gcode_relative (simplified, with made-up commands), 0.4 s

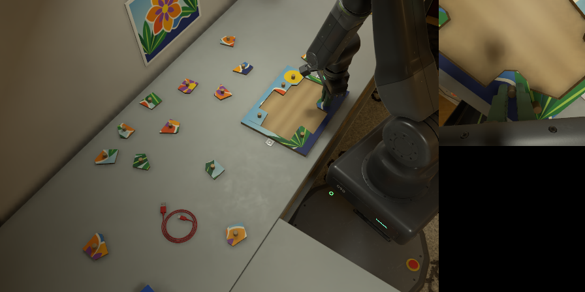R -31 -303 27, 1 -1 -100, -47 -88 0, 11. Base. Camera 653 114 937, -30 -47 -83, -77 63 -8

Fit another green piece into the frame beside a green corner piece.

G91 G1 X0.0 Y0.0 Z0.0 A0.0 B0.0 C0.0 S24.0
